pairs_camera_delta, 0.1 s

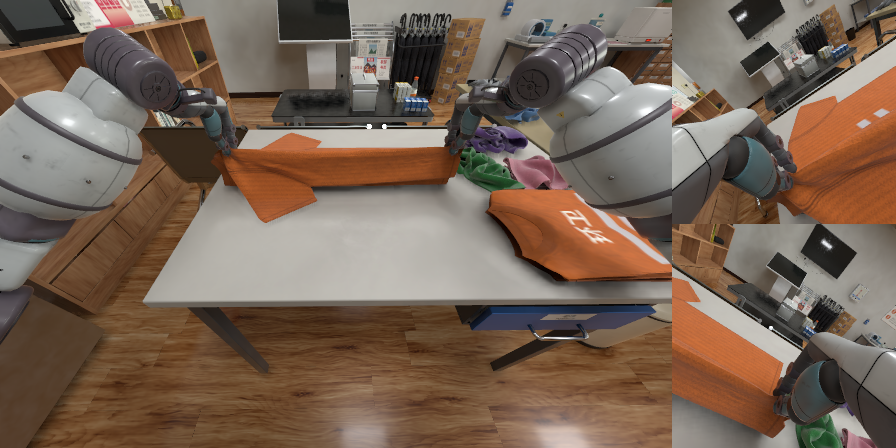R 310 -209 591, 0 56 83, 0 -83 56, 0, tips 22 47 154, 31 64 155, 5 60 152. L -289 -205 595, 0 57 82, -1 82 -57, 0, tips 20 -49 154, 34 -63 154, 6 -66 155. Base. Head 0 46. Camera 1217, 0 -70 -72

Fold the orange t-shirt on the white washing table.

R: position x=+0 y=-6 z=+0 rotation rx=+0.5 ry=+0.0 rz=+0.0 thumb thumb_x=+3 thumb_y=+30 thumb_z=-12 index index_x=-2 index_y=-21 index_z=-9 middle middle_x=+1 middle_y=-5 middle_z=-3 | L: position x=+0 y=-6 z=+0 rotation rx=+0.5 ry=+0.0 rz=+0.0 thumb thumb_x=+4 thumb_y=-30 thumb_z=-12 index index_x=-5 index_y=+17 index_z=-8 middle middle_x=+1 middle_y=+10 middle_z=-5 | base forward=+0 left=+0 turn_left=+0.0
